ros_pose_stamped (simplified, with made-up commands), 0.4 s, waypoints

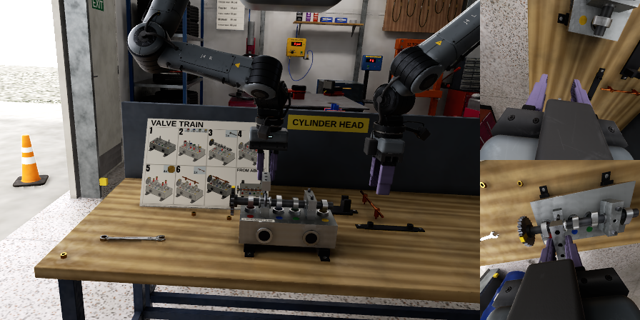R 215 -41 192, 0 0 -100, -2 100 0, 22. L 276 232 200, 0 0 -100, -100 0 0, 46. Base. Camera 1118 -81 495, -96 -3 -28, -5 100 4
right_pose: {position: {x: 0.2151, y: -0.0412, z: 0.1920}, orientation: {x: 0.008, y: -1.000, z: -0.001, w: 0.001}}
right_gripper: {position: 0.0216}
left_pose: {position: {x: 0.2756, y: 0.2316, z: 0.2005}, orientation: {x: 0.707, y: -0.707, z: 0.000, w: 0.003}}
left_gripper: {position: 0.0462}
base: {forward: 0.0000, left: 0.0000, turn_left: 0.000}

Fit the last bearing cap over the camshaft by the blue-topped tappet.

right_pose: {position: {x: 0.2080, y: -0.0392, z: 0.1860}, orientation: {x: 0.004, y: -1.000, z: -0.001, w: 0.001}}
right_gripper: {position: 0.0000}
left_pose: {position: {x: 0.2759, y: 0.2312, z: 0.2004}, orientation: {x: 0.707, y: -0.707, z: 0.000, w: 0.003}}
base: {forward: -0.0001, left: -0.0001, turn_left: 0.000}
